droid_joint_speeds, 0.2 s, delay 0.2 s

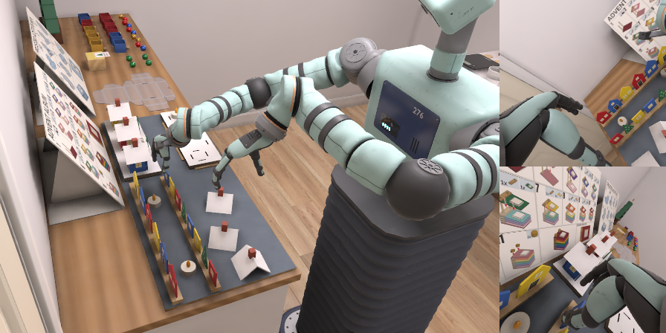R joints 50 41 -38 80 67 -129 157, 581 -336 99, 18 4 -98, 17 -98 0, 30, tips 13 10 105, 13 68 105, 5 36 62. L joints 97 36 -70 101 97 -108 119, 497 -4 283, 0 0 -100, -100 0 0, 81, tips 13 10 103, 18 -89 104, 3 -90 105. Torso joints 318. Base. Camera 813 634 849, -37 -70 -60, -91 41 8

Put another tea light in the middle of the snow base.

[0.18, -0.31, -0.15, -0.54, -0.23, 0.34, -0.10, 0.62, 0.000, 0.000, 0.000, 0.000, 0.000, 0.000, 0.000, 0.000, 0.000, 0.00, 0.00, 0.00, 0.00, 0.00, 0.00, 0.01, 0.00, 0.000, 0.000, 0.000, 0.000, 0.000, 0.000, 0.000, 0.000, 0.000, 0.000, 0.000, 0.000, 0.00]
